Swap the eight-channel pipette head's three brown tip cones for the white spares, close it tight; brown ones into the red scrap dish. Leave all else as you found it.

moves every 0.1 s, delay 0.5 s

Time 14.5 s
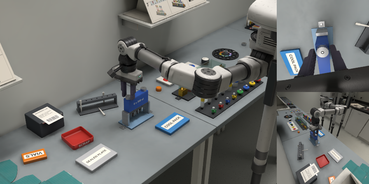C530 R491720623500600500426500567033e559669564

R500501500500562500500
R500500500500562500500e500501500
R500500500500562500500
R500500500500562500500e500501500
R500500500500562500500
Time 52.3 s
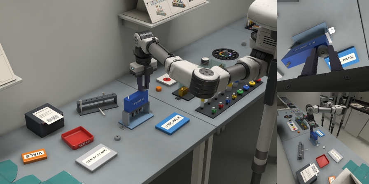C530 R507719640500600500575500567024e557670565

R500500501500438500500e502490500
R500500501500438500500
R500500501500438500500e502490500
R500500501500438500500
R500500501500437500500e502488501
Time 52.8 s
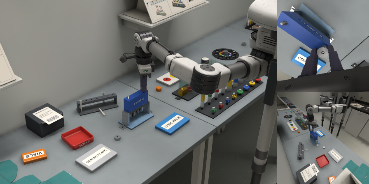C530 R507719639500600500475500597024e558666565

R500500501500441500510
R500500501500462501508
R500500501500485501500
hold
R500500500500500500500
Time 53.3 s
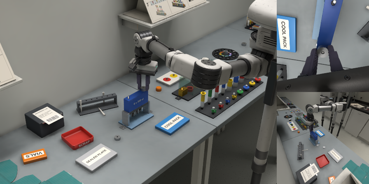C530 R507719639500600500403500522024e558662565

hold
hold
hold
hold
R500500500500524500500e500502499
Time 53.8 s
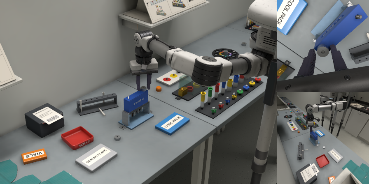C530 R507719640500600500403500478032e559659566

R500500500500549500500
R500500500500562500500e499511498
R500500500500562500500
R500500499499562500500e499508499
R500500500500562500500
R500500500500562500500e498506501
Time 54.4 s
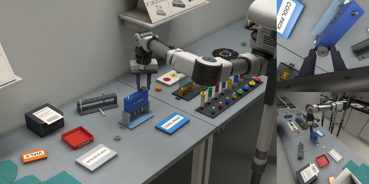C530 R507719640500600500400500499032e559659566

R500501500500562500500
R500500500499563500500e498507501
R500500500499563500500
R500500500500562500500e499507500
R500500500500562500500
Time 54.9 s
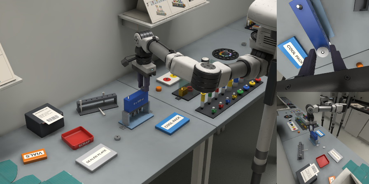C530 R507719640500600501453500588032e558664565

R500500500500562500500e499503501
R500500500500563500500
R500500500500562500500e500505499
R500500500500562500500
R500500500500562501500e499504501
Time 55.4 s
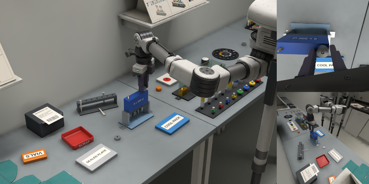C530 R507719640500600500557500582032e557669565

R500501500500563501500
R500500500499563500500e499503501
R500500500499562500500
R500500500500562500500e499504501
R500500500500562500500e500503500
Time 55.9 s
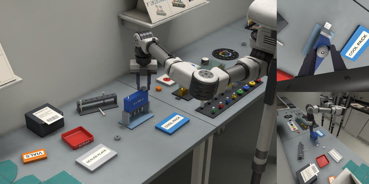C530 R507719640501600500599500487032e557672565

R500500500500562500500
R500500500500563500487e500502500
R500500500500563500500
R500500500500554500500
R500500501500513500500e500500500
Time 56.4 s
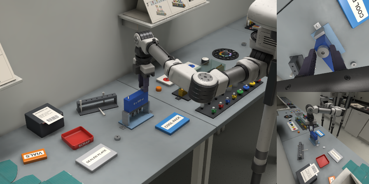C530 R507720640500600500534500406032e556674565

R500500500500469500500
R500500500500444500500e501494499
R500500500500438500500
R500500500500437500493e500497500
R500500500500437500504e501496499
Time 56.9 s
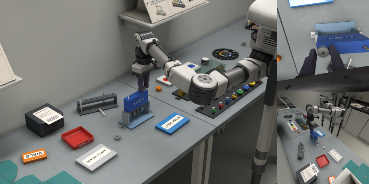C530 R507719639500600500439500421025e556676566

R500500500500438500500
R500500500500438500500e501496499
R500500500500438500500
R500500500500437500500e501495499
R500500500500437500500e502493498
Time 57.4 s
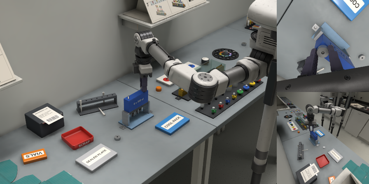C530 R507719640500600500532500405024e556675565

R500500500500438500500
R500500500500438500500e501493500
R500500500500438500500
R500500500500437500500e501493500
R500500500500437500500
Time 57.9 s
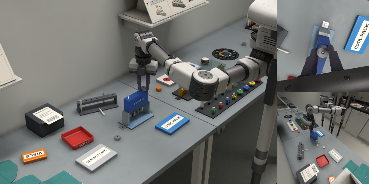C530 R507719640500600500599500485024e557673565

R500500500500438500500e502491499
R500500500500438500500
R500500500500438500500e502492499
R500500500500438500500
R500500501500437500500e502489500
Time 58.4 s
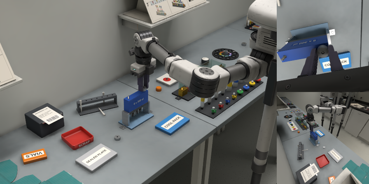C530 R507719640500600500559500581024e557669565

R500500501500437500500
R500500501500438500500
R500500501500438500500e502491500
R500500501500438500500
R500500501500442500510e502488501
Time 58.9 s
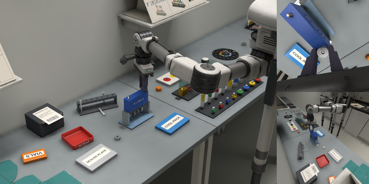C530 R507719639500600500455500589024e558665565

R500500501500462500508
R500500501500484500500
hold
hold
hold
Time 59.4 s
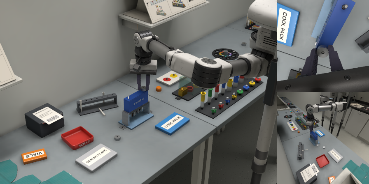C530 R507719639500600500400500501024e558660566

hold
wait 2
R500500500500524500500
R500500500500549500500e500509497
R500500500500561500500
R500500499500562500500e499508499
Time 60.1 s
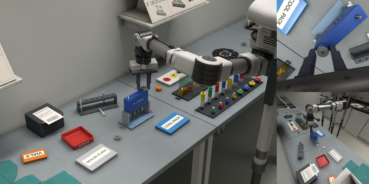C530 R507719640500600500402500478032e559658566

R500500500500562500500
R500500500500562500500e499508499
R500500500500562500500
R500500500500563500500e498508501
R500500500500563500500
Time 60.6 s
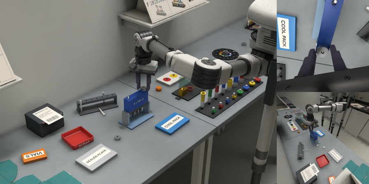C530 R507719640500600500409500541032e558662565

R500500500500562500500e499506500
R500500500500562500500
R500500500499562501500e500505499
R500501500500562501500
R500500500500562500500e499504501
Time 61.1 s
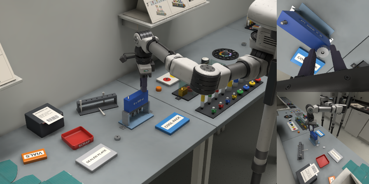C530 R507719640500600500495500600032e558666565

R500500500500562500500
R500500500499563500500e498504502
R500500500499563500500
R500500500500562500500e499502501
R500500500500562500500
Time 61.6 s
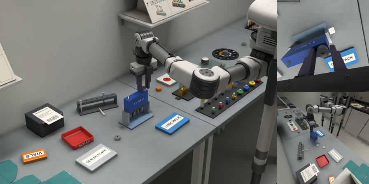C530 R507719640500600500586500550032e557670565

R500500500500562500500e499503501
R500500501500562500500
R500500500500562500500e499504501
R500500500500563500500
R500500500500563500487e500501500
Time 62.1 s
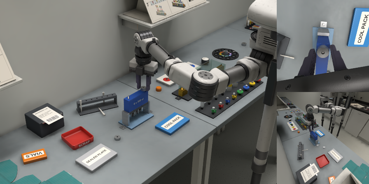C530 R507719640500600500584500446032e557673565

R500500500500562500500
R500500499500554500500
R500500500500514500500e500500500
R500500500500469500500
R500500500500443500500e501494499
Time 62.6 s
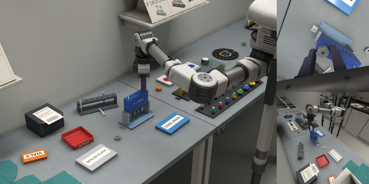C530 R507719640500600500490500400032e556675566

R500500500500438500493
R500500500500438500504e501496499
R500500500500437500500
R500500500500437500500e501496499
R500500501500438500500
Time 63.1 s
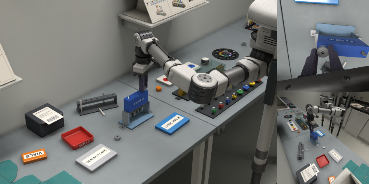C530 R507719640500600500467500406024e556676566

R500500500500438500500e502494498
R500500500500438500500
R500500500500437500500e502493498
R500500500500437500500
R500500500500438500500e500493501
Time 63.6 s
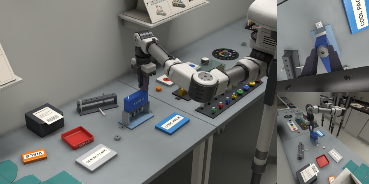C530 R507719639500600500569500428024e556674565

R500500501500438500500
R500500500500438500500e501492500
R500500500500438500500
R500500500500438500500e502491499
R500500500500437500500
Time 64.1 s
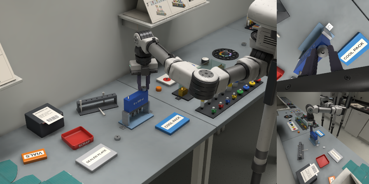C530 R507719639500600500596500529024e557671565

R500500500500437500500e501490501
R500500501500437500500
R500500501500438500500e501490501
R500500500500438500500
R500500500500438500500e502490500
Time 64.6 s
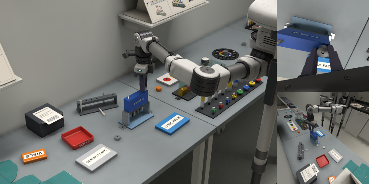C530 R507719639500600500519500598024e557668565

R500500500500437500500
R500500501500437500500e502489501
R500500501500442500510
R500500501500462500508
hold
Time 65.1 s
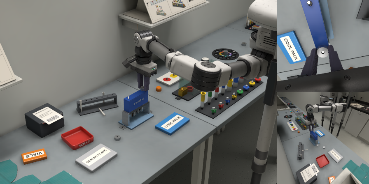C530 R507719639500600500421500562024e558663565

hold
R500500500
hold
hold
hold
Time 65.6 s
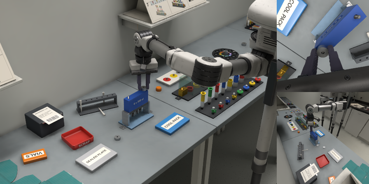C530 R507719640500600500402500478028e559659566

hold
R500500500500524500500e500502499
R500500500500549500500
R500500500500562500500e499510498
R500501500500563500500
R500500500500564500500e499509499
R500500500500564500500
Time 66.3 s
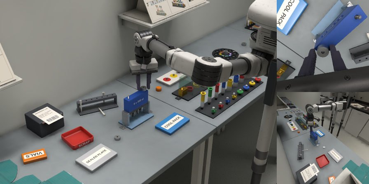C530 R507719640500600500402500480032e559659566

R500500499500563500500e498507501
R500500500500563500500
R500500500500563500500e499506500
R500500500500563500500
R500500500499563501500e499506500
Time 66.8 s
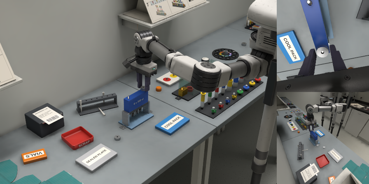C530 R507719640500600500436500577032e558664565

R500500500500563501500
R500500500500564500500e500505499
R500500500500563500500
R500500500499563500500e498504502
R500501500499563500500
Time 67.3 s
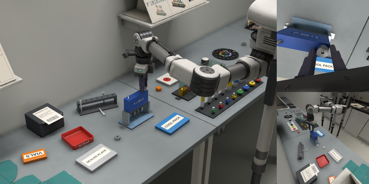C530 R507719640500600500541499591032e557668565

R500500500500564500500e499503501
R500500500500564500500
R500500500500563500500e499503501
R500500501500563500483
R500500500500563500500e500502500
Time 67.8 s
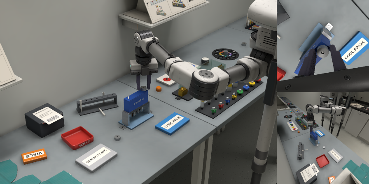C530 R507719640500600500600500504032e557672565

R500500500500555500500
R500500499500514500500
R500500500500469500500e501498499
R500500500500442500500
R500500500500437500500e501495499
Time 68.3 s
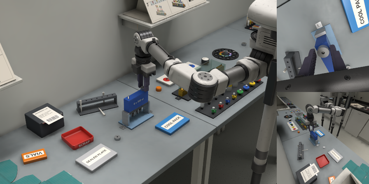C530 R507719640500600500548500412032e556674566

R500500500500437500500
R500500500500437500500e501495499
R500500500500436500500
R500500500500436500500e501492500
R500500500500437500500
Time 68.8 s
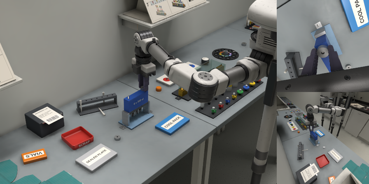C530 R507719640500600500564500423024e556674566

R500500500500437500500e501491500
R500500500500437500500
R500500500500436500500
R500500500500436500500e501493500
R500500500500437500500
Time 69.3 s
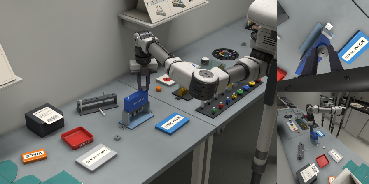C530 R507719640500600500597500524023e557672565

R500500500500437500500e501490501
R500500500500437500500
R500500500500436500500e502490500
R500500500500436500500
R500499500500437500500e502489500
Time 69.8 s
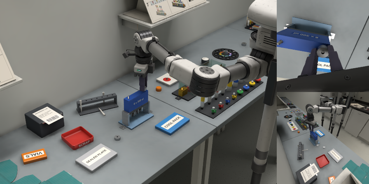C530 R507719639500600500521500598023e557668565

R500498501500437500500
R500498500500437500500e502488501
R500499500500441501500
R500499500501461501500
hold
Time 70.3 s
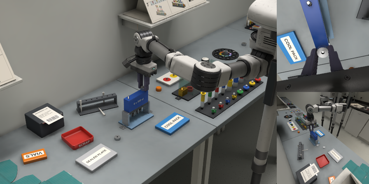C530 R507719640500600500422500562023e558664565

R500500500500497500500
hold
hold
R500495500
R501490500
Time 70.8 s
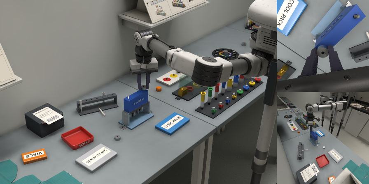C530 R507718640500600500402500478023e559659566

R503483502500501500500e502488502
R507480504500502500500
R516481510500504500500
R527487516500507500500
R535496522499510500500
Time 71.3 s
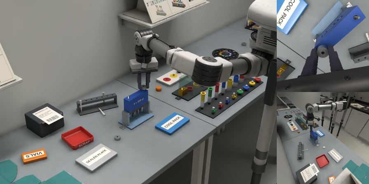C530 R507717640500600500403500477023e559659566

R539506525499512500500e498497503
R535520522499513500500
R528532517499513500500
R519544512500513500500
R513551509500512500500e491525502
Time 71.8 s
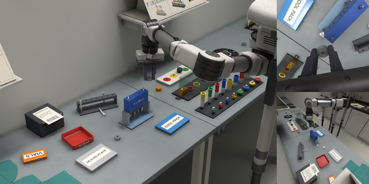C530 R515709644499600500401499485023e560654566

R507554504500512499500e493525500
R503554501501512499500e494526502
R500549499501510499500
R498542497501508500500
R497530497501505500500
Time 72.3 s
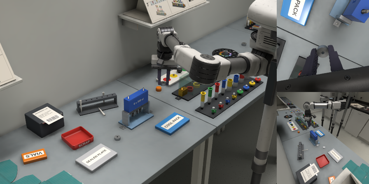C530 R529724653498600498400499507024e557658568

R498519498501503500500
R499510499
R500505500500500500513
R500502500
hold
